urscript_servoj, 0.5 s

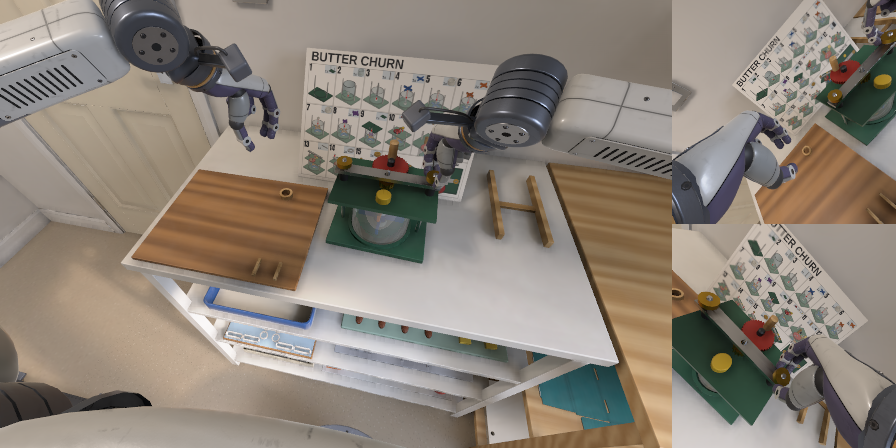R joints 100 37 -94 111 64 -73 68, 555 -75 177, 0 0 -100, 98 21 0, 21, tips 14 30 124, 23 66 125, 5 66 125, -10 43 56, -22 42 51. L joints 102 65 -87 116 80 -70 35, 531 240 231, 0 0 -100, -95 32 0, 30, tips 15 -24 124, 24 -69 125, 6 -70 126, -10 -40 66, -21 -39 59. Torso joints 646. Base. Head 12 51. Camera 124 16 533, 62 13 -77, 21 -98 0
servoj([1.7380, 0.6482, -1.6320, 1.9457, 1.1198, -1.2727, 1.1809]) # right
rq_move(198) # right
set_thumb([0.014, 0.030, 0.124]) # right
set_index([0.023, 0.066, 0.125]) # right
set_middle([0.005, 0.066, 0.125]) # right
set_ring([-0.010, 0.043, 0.056]) # right
set_little([-0.022, 0.042, 0.051]) # right
servoj([1.7852, 1.1269, -1.5106, 2.0163, 1.4050, -1.2215, 0.6190]) # left
rq_move(174) # left
set_thumb([0.015, -0.024, 0.124]) # left
set_index([0.024, -0.069, 0.125]) # left
set_middle([0.006, -0.070, 0.126]) # left
set_ring([-0.010, -0.040, 0.066]) # left
set_little([-0.021, -0.039, 0.059]) # left
set_torso([0.646])
set_base([0.000, 0.000, 0.0000])
set_head([0.2084, 0.8824])

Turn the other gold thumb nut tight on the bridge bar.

servoj([1.8217, 0.3591, -1.7293, 1.7607, 1.2307, -1.7835, 2.0617]) # right
rq_move(238) # right
set_thumb([0.016, 0.038, 0.122]) # right
set_index([0.023, 0.062, 0.124]) # right
set_middle([0.005, 0.063, 0.124]) # right
servoj([1.7881, 1.1246, -1.5091, 2.0155, 1.4069, -1.2251, 0.6199]) # left
rq_move(173) # left
set_thumb([0.015, -0.025, 0.124]) # left
set_index([0.024, -0.070, 0.125]) # left
set_middle([0.006, -0.070, 0.125]) # left
set_ring([-0.009, -0.040, 0.065]) # left
set_torso([0.645])
set_base([0.000, 0.000, 0.0001])
